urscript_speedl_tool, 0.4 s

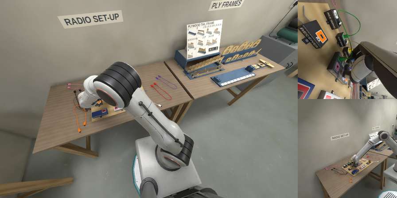R -271 669 531, 57 77 29, -34 -11 94, 0, tips 25 53 155, 26 79 157, 9 64 89, -15 61 79, -32 60 72. Base. Camera 714, 0 81 58, 100 0 0

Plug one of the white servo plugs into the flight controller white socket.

speedl(in_tool([0.012, -0.004, -0.028, 0.00, 0.00, 0.00]), a=5)
rq_move(250)
set_thumb([0.001, -0.015, 0.002])
set_index([-0.002, 0.015, 0.002])
set_middle([0.000, 0.000, 0.002])
set_ring([0.000, -0.001, 0.003])
set_little([0.000, 0.000, 0.000])
set_base([0.000, 0.000, 0.000])
